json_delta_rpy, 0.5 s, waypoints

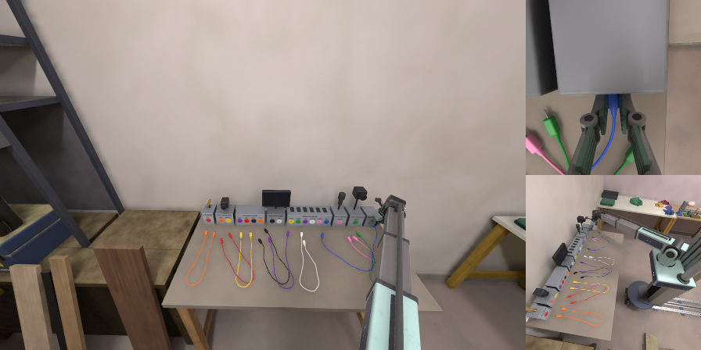R 848 -474 893, 33 0 -94, 0 -100 0, 13. Base. Camera 46 172 1692, 86 2 -50, 2 -100 0

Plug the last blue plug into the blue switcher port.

{"arm": {"position": {"x": -1.3, "y": 0.9, "z": 10.0}, "rotation": {"roll": 0.0, "pitch": 0.1, "yaw": 0.0}, "grip": 0.31}, "base": {"forward": -0.2, "left": 0.0, "turn_left": 0.0}}
